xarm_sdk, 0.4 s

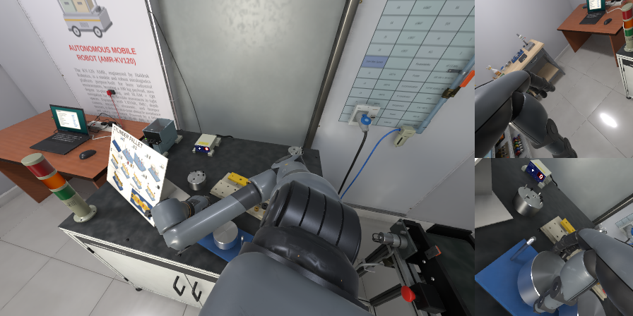R 398 -328 87, -7 -7 -99, 18 -98 6, 81, tips 17 -2 124, 28 94 125, 6 96 125, -14 43 57. L 430 391 552, 0 0 -100, -100 0 0, 96, tips 17 13 122, 29 -106 123, 6 -107 125, -18 -107 121. Base. Head -60 40. Camera 93 -74 689, 38 -66 -65, -87 -49 0
right.set_servo_cartesian([398.2, -327.8, 86.6, 176.6, 5.0, 9.9])
right.set_gripper_position(713)
right.move_thumb(16.8, -2.2, 124.5)
right.move_index(27.9, 94.0, 125.2)
right.move_middle(5.6, 95.8, 124.9)
right.move_ring(-13.6, 42.8, 56.5)
left.set_servo_cartesian([429.7, 390.9, 552.2, 180.0, 0.0, -90.0])
left.set_gripper_position(850)
left.move_thumb(16.9, 12.7, 121.9)
left.move_index(29.1, -106.0, 123.5)
left.move_middle(5.6, -106.9, 124.6)
left.move_ring(-18.0, -107.0, 121.0)
base.move(0.0, 0.0, 0.0)
head.move(-60.4, 40.3)

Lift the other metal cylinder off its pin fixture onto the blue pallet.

right.set_servo_cartesian([397.4, -327.9, 84.8, 176.5, 5.0, 9.9])
right.set_gripper_position(582)
right.move_thumb(16.7, 15.8, 126.5)
right.move_index(27.9, 85.0, 126.2)
right.move_middle(4.6, 85.8, 124.9)
right.move_ring(-13.4, 42.8, 56.4)
left.set_servo_cartesian([428.9, 391.6, 552.2, 180.1, 0.0, -90.0])
